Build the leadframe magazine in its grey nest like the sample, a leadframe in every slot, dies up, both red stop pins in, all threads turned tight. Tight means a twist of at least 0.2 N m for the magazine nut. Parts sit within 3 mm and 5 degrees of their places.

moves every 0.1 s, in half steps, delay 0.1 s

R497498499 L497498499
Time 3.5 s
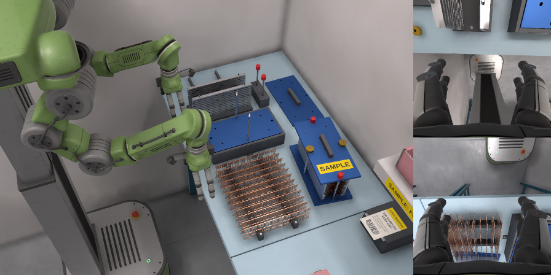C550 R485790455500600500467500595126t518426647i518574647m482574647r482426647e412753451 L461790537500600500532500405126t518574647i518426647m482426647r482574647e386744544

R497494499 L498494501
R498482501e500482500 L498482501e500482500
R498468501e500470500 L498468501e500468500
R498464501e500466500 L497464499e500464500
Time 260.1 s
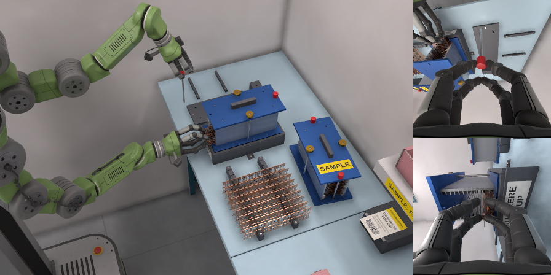C550 R488800507594500534500600501006t519490645i518512645m482512645r482492645e388772427 L475759548542591507484500599012t519512646i518484646m482494646r482504646e385738517

R468500456468506494500t500498501i500500501r500495500
R486502435441510490500t500497501m500501501r500495500
R504504426424514488500t500497502i500501501m500501501r500496501
R514508423418516486500t500497501r500498501
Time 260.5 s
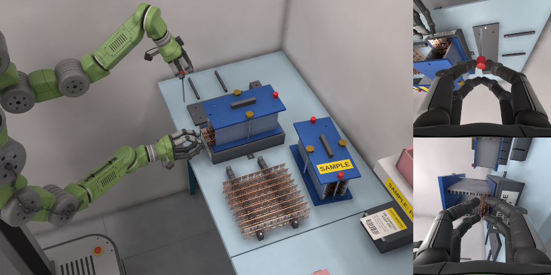C550 R483800499595504530503598480008t519489645i518513646m482512646r482488646e382772419 L475759548542591507484500599012t519512646i518484646m482494646r482504646e385738517

R518506423416516485500
R517508424414516486500m500501500e499486489 Le503502501
R517508424416516485500
R519512420416516485500
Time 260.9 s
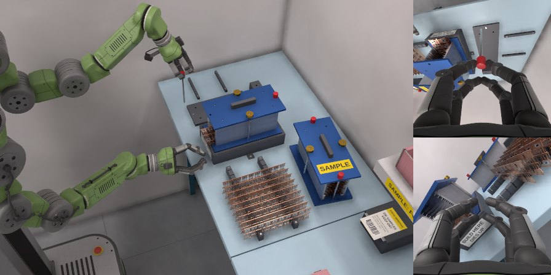C550 R487802483598508516506569427012t519486646i518514646m482513647r482486647e380770415 L475759547542591507484500599012t519512646i518484646m482494646r482504646e385738517

R529526413418516486500
R539532414426514487500
R537532429443510491500
R530524449463508494500
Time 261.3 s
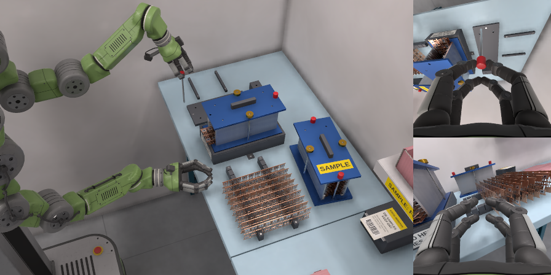C550 R493807465600503502501517401012t519486646i518514646m482514646r482486647e382770415 L475759547542591507484500599012t519512646i518484646m482494646r482504646e385738517

R515512472482504496500
R503504489
hold
hold
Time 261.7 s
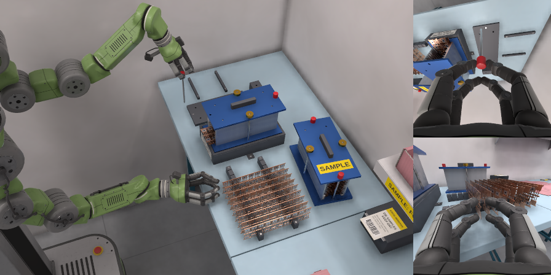C550 R497810458600500499499500400012t519486646i518514646m482514646r482486647e385771415 L475759547542591507484500599012t519512646i518484646m482494646r482504646e385738517

R511500503
R523500509
R527498508
R524498508
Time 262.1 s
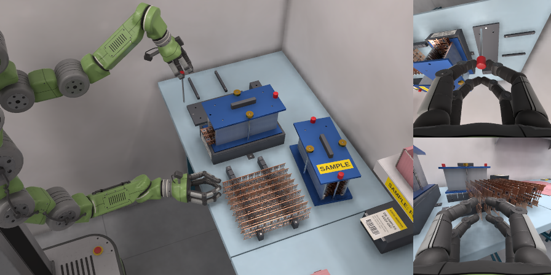C550 R500810459600500498498500400012t519486646i518514646m482514646r482486647e387770417 L475759547542591507484500599012t519512646i518484646m482494646r482504646e385738517

hold
R503496501501500502500
hold
hold
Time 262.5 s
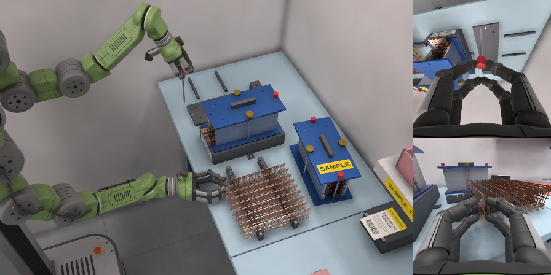C550 R503811460600500498498500400012t519486646i518514646m482514646r482486647e390770419 L475759548542591507484500599012t519512646i518484646m482494646r482504646e385738517

Rt500502500i500498500m500498500r500503500
Rt500504500i500496500m500495500r500505500
R499500498i500496500r500505500
R499500498t500504500i500496500m500495500r500505500
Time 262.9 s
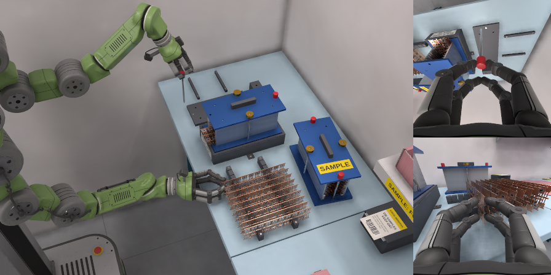C550 R503810460600501498498500400009t519488646i518512646m482513647r482488647e389770419 L475759547542591507484500599012t519512646i518484646m482494646r482504646e385738517

Rt500504500i500500501m500501500r500505500
Rt500504500i500501500m500501500r500505500
Rt500504501
Rt500502499i500493498m500493498r500505498 Lt499487494i501519491
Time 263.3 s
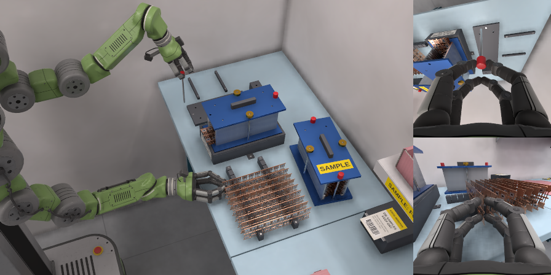C550 R503811460600501498498500400003t519493646i518511647m482511647r482494647e390770419 L475759547542591507484500599012t519512646i518484646m482494646r482504646e385738517

R498498496t500512494i500478490m500478490r500519489 Li501519491
Rt500522485i500463477m500463477r500533476 Li501519491
R498498496t500528479i500459468m500457467r500540466 Li501519492
Rt500527480i500460469m500459468r500539467 Li501519492
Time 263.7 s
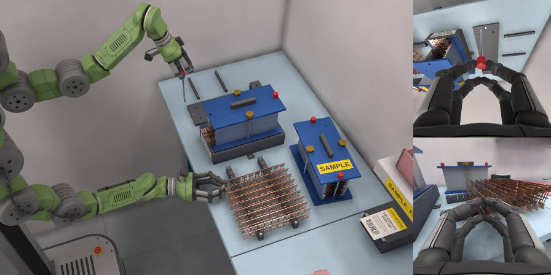C550 R503811460600501498498500400000t519496645i518508646m482509646r482497646e389770419 L475759547542591507484500599012t518512646i518484646m482494646r482504646e385738517

R498498496t500525482r500539468
R498498496500498500500
R497498495499492498500t500524483
R495498494501480497500
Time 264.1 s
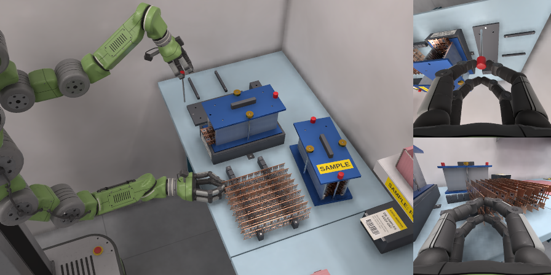C550 R503811460600501499499500400000t519497644i518508646m482508646r482497645e389770418 L475759548542591507484500599012t518512646i518484646m482494646r482504646e385738517

R491498491502472499500
R490496489500468500500
R490498489499470498500
R492500493499478498500
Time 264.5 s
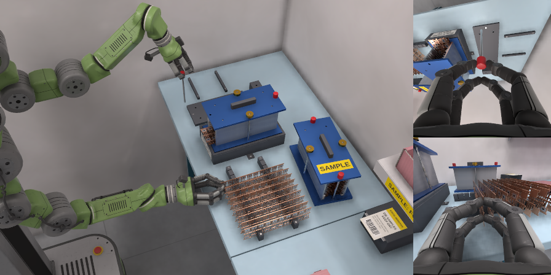C550 R502810459599501517517500401000t519496644i518507645m482507645r482497645e383772412 L475759547542591507484500599012t518512646i518484646m482494646r482504646e385738517

R494496497500488500500m500461471r500538470
R497476499
R497454499r500539469
R492434497501498497500
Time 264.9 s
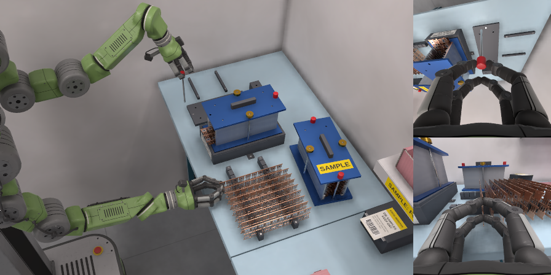C550 R501809459596501527527500404000t519496644i518507645m482507645r482497645e380773409 L475759547542591507484500599012t518512646i518484646m482494646r482504646e385738517

R480430492499496498500
R449436484494494497500
R417450480486492494500
R404470489468494485500
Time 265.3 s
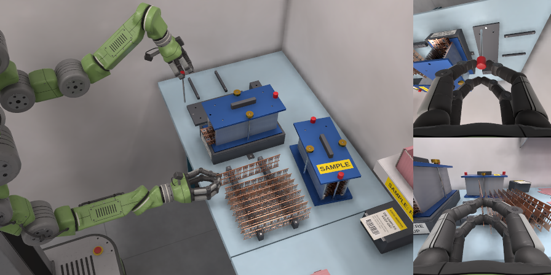C550 R497796457596501529529498404000t519496644i518507645m482507645r482497645e372770404 L475759547542591507484500599012t518512646i518484646m482494646r482504646e385738517

R410482500452498478500
R416492508444500475500
R420494510442500476500
R421496509441502477500
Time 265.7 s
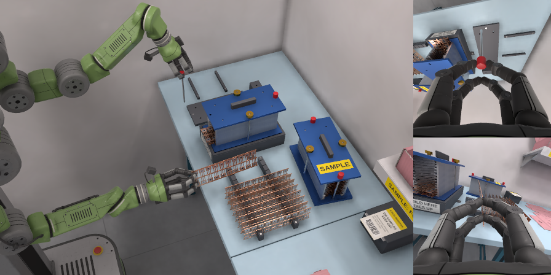C550 R478792456595499532530467411000t519496644i518507645m482507645r482497645e359765395 L474759547542591507484500599012t518512646i518484646m482494646r482504646e385738517

R421496508440502475500
R421496508440500475500
R421496508441500474500e502490452
R421496509441502474500e513500451
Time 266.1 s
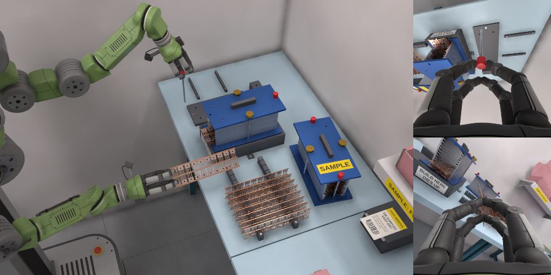C550 R462791457595498532521428433000t519496644i518507645m482507645r482497645e356759386 L475759547542591507484500599012t518512646i518484646m482494646r482504646e385738517

R423496513441502474500
R427498533444502475500
R431502558450502477500
R443504586459502478500
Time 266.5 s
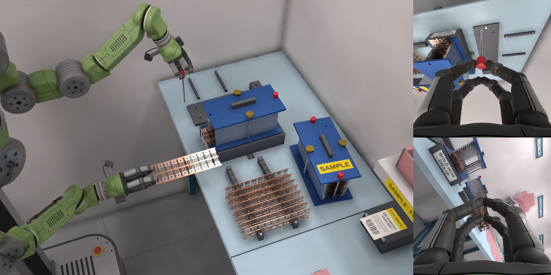C550 R446791461595495532505405468000t519496644i518507645m482507645r482497645e361758378 L475759547542591507484500599012t518512646i518484646m482494646r482504646e386738517

R458508601468500483500
R473506604476500485500
R484504594483500489500
R499502572490500494500
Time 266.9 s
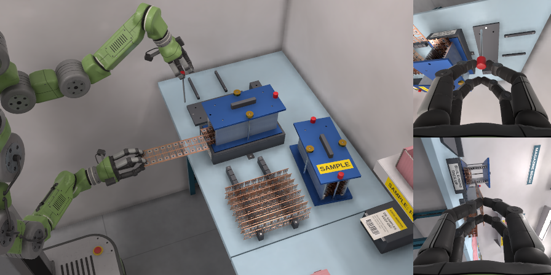C550 R437793479594490533493401492000t519496644i518507645m482507645r482497645e371763391 L475759547542591507484500599012t518512646i518484646m482494646r482504646e386738517

R510500549
R510500524
hold
hold
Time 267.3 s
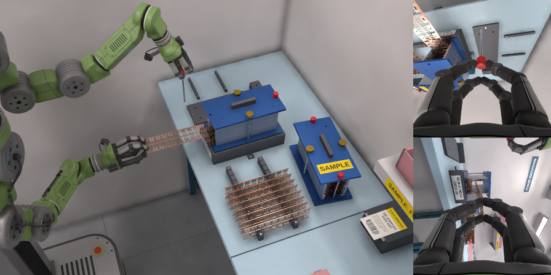C550 R438793491594489533490401497000t519496644i518507645m482507645r482497645e372765402 L475759548542591507484500599012t518512646i518484646m482494646r482504646e386738517

hold
R504508495
R511518494
R509516495
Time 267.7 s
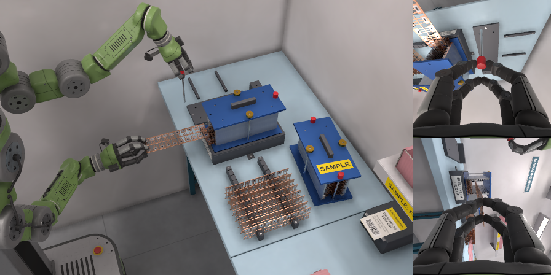C550 R439794491594490533490401496000t519496644i518507645m482507645r482497645e372765402 L475759547542591507484500599012t518512646i518484646m482494646r482504646e386738517

R504506498501500497500t500524484m500460470
Re500518491
R497498499e500518491 Le501498502
hold
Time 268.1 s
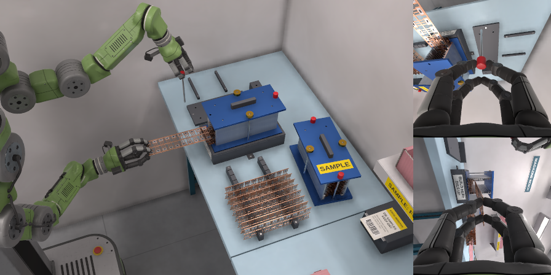C550 R440796491594489533489401496000t519496644i518507645m482507645r482497645e372766403 L475759548542591507484500599012t518512646i518484646m482494646r482504646e386738517

hold
R510498502
R523500506
R533500512500500500500
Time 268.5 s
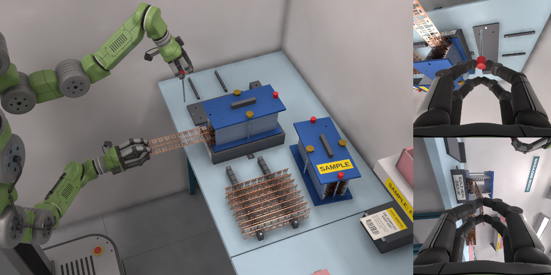C550 R441796491594489533489401496000t519496644i518507645m482507645r482497645e372768402 L475759547542591507484500599012t518512646i518484646m482494646r482504646e386738517

R538500516499500503500
R551504521499500507500
R566504527499502512500 Li499519492
R579506531498502513500 Li499519492
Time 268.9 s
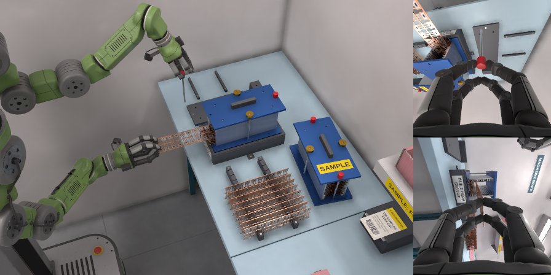C550 R449797495594491533492400497000t519496644i518507645m482507645r482497645e373768407 L475759547542591507484500599012t518512646i518484646m482494646r482504646e386738517

R589504533498502513500 Li499519492
R593504531 Li499519492
R595500532 Li499519492
R594502530499500503500 Li499519492
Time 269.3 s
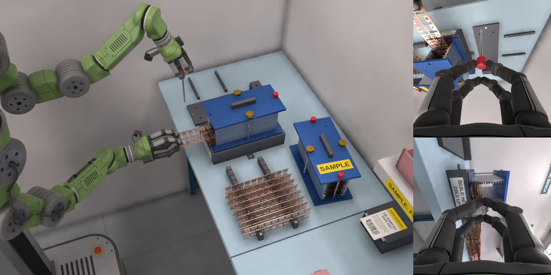C550 R470798502595498531499400498000t519496644i518506645m482507645r482497645e381767421 L475759548542591507484500599012t518512646i518484646m482494646r482504646e386738517

R592498529 Li498519492
R575500522 Li498519492
R554498517499498503500 Li498519492
R529498508 Li498519492
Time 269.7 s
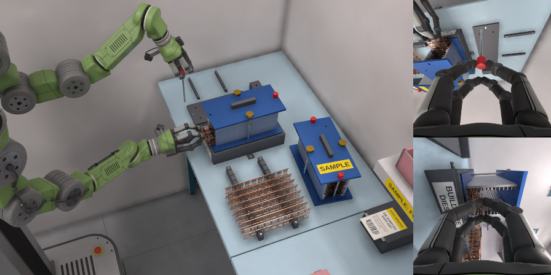C550 R486798508595498531499400498000t519496644i518506645m482507645r482497645e388766430 L475759548542591507484500599012t518512646i518484646m482494646r482504646e385738517

R508498503 Li498519492
Li498519492
Li498519492
Rt500519489i500468479m500468480r500532478 Li498518492
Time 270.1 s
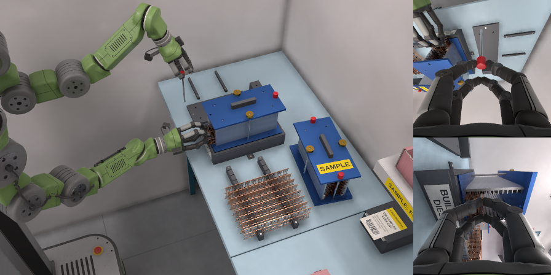C550 R490798509595499532500400498000t519496644i518506645m482507645r482497645e391765432 L475759547542591507484500599012t518512646i518484646m482494646r482504646e385738517

Rt500507497i500488495m500488495r500512494 Li498518492
Rt500499500i500501500m500500501r500500501 Li498519492
Rm500501500r500499500 Lt501487494i498519492
Rt500499499i500502499m500501499r500499499 Li498519492
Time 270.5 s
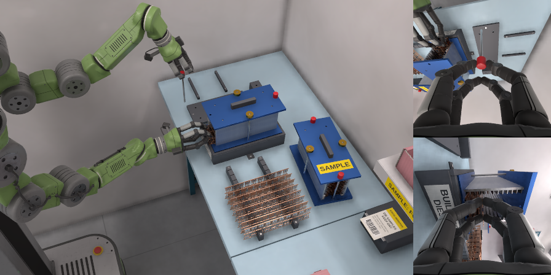C550 R490798509595500532500400498000t519494645i518508646m482509646r482495646e391765432 L475759548542591507484500599012t518512646i518484646m482494646r482504646e385738517

Rt500498499i500501499m500502499r500498499 Li498519492
Rt500497499i500502499m500503499r500497499 Li498518492
Rt500497500i500503500r500497500 Li498518492
Ri500501500m500501500r500497500 Li498519492
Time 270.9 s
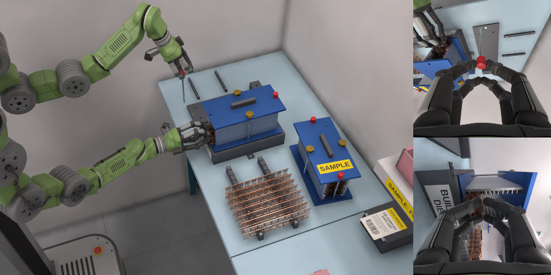C550 R490798509595500532500400498003t519492644i518510645m482511645r482493645e391765432 L475759548542591507484500599012t519512646i518484646m482494646r482504646e385738517

Rm500499500 Li498519492
R495498496t500501500 Li498519492
R479498491r500497501 Li498518492
R462500484503502501500t500500501 Li498518492
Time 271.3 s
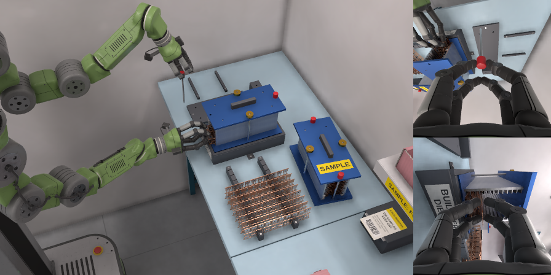C550 R489798509595500532500400498004t519491645i518511645m482511645r482491645e391765432 L475759548542591507484500599012t519512646i518484646m482494646r482504646e385738517

R458502468515504503500t500497501i500501501m500502501r500496501 Li498518492
R467502450533506503500t500496501i500502501 Lt499487494i498519492
R489506431553510506500t500496501i500502501m500503501r500497501 Li498519492
R509508421570512509500i500502501m500502501 Li499518492
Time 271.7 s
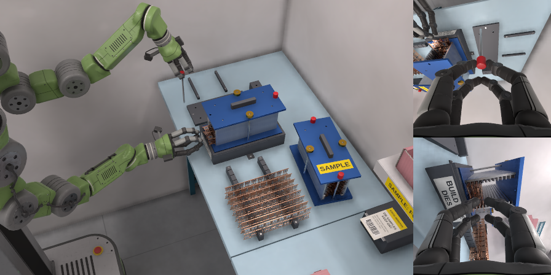C550 R482799501596498529503402483008t519488646i518512646m482512646r482488646e385767425 L474759548542591507484500599012t519512646i518484646m482494646r482504646e385738517

R517510417578514511500 Li499518492
R519510416578514511500 Li499518492
R518510418578514511500r500499500 Li498519492
R519510416578514511500 Li498519492
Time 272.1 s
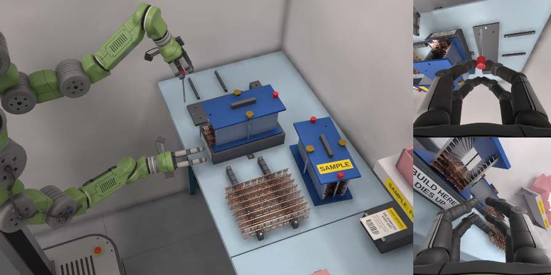C550 R487802482599494516507430429011t519487646i518513646m482514646r482487646e382772417 L475759548542591507484500599012t518512646i518484646m482494646r482504646e386738517

R523512414577514509500 Li498518492
R526518412575514510500 Li498518492
R533524413568514510500 Li498518492
R540530416558512508500 Li498518492
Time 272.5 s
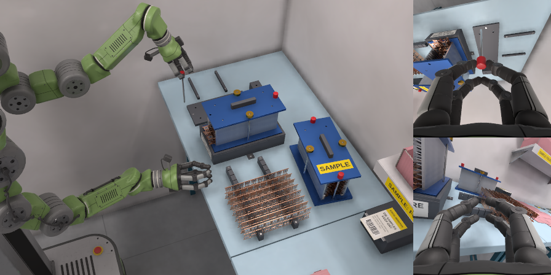C550 R492805466600496505504471404011t519487646i518513646m482514646r482486646e381773414 L475759547542591507484500599012t518512646i518484646m482494646r482504646e385738517

R535526432544508506500 Li498518492
R525520453530506505500 Li498518492
R512510476514504502500 Li498518492
R503502492504502500500 Li498518492
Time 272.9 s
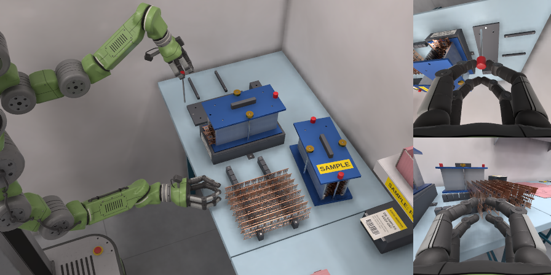C550 R499810453600500499499499400011t519487646i518513646m482514646r482486646e382774412 L475759547542591507484500599012t518512646i518484646m482494646r482504646e386738517

Li498518492
Li498518492
Li498518492
Li498518492
R505500502 Li498518492
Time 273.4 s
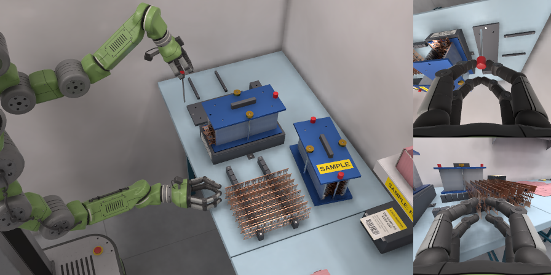C550 R499810453600500498498500400011t519487646i518513646m482514646r482486646e382775412 L475759547542591507484500599012t518512646i518484646m482494646r482504646e385738517

R518502504 Li498518492
R526500507 Li498518492
R527498508 Li498518492
R519498506501500502500 Li498518492
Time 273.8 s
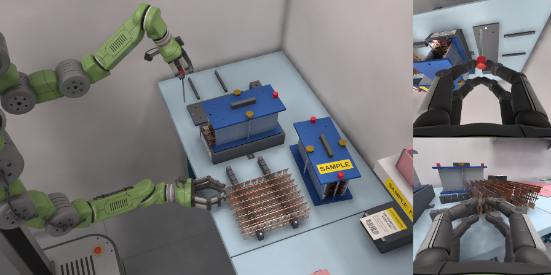C550 R503810454600500498498499400011t519487646i518513646m482514646r482486646e385774414 L475759547542591507484500599012t518512646i518484646m482494646r482504646e386738517

Li498518492
Li498518492
R497498499 Li498518492
Li498518492
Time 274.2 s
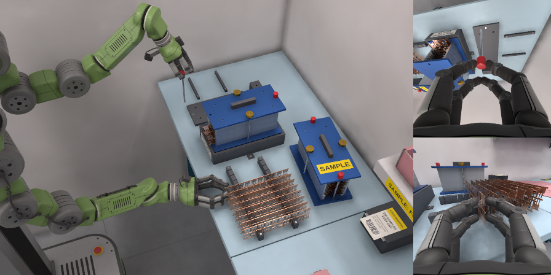C550 R505810455600500498498500400011t519487646i518513646m482514646r482486646e387774415 L475759547542591507484500599012t518512646i518484646m482494646r482504646e385738517

Li498518492
Li498518492
Rt500503500i500497500m500496500r500504500 Li498518492
Rt500504500i500496500m500495500r500505500 Li498518492
R498498496i500495500 Li498518492
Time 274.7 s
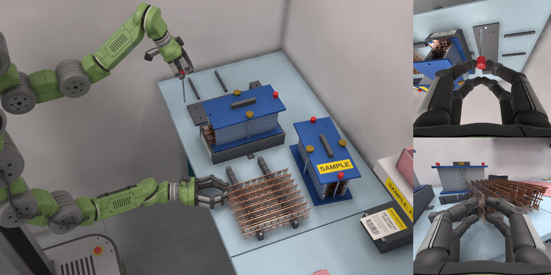C550 R505811455600501498498500400010t519487646i518513646m482513647r482486646e387774416 L475759547542591507484500599012t518512646i518484646m482494646r482504646e386738517

Rt500504500i500501500m500499500r500505500 Li498518492
Rt500504501i500501500r500505500 Li498518492
Rt500504501m500501500r500505500 Li498518492
Rt500501500i500498499m500497499r500502499 Li498518493
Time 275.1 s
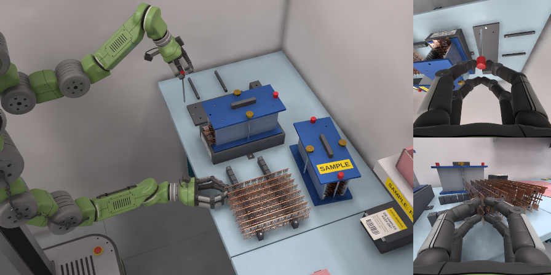C550 R505810455600501498498500400003t519493647i518512647m482511647r482493647e387774415 L475759547542591507484500599012t518512646i518484646m482494646r482504646e385738517

Rt500509495i500484493m500483493r500514493 Li498518493
Rt500520487i500468482m500467481r500529481 Li498518492
R498498496t500529479i500458469m500457467r500540467 Li498519492
Li498519492
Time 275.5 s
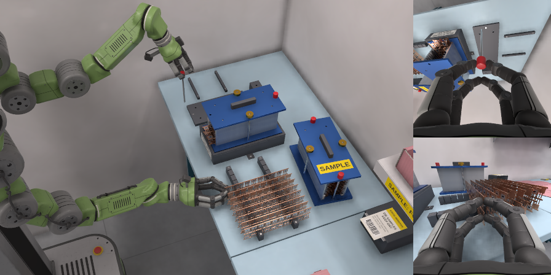C550 R505811455600501498498500400000t519496645i518508645m482508646r482496645e387774415 L475759547542591507484500599012t518512646i518484646m482494646r482504646e385738517

Rt500526482r500539469 Li498519492
R498498496 Li497519492
R497500495502496499500 Li497519492
R497498495501490497500 Li497519492
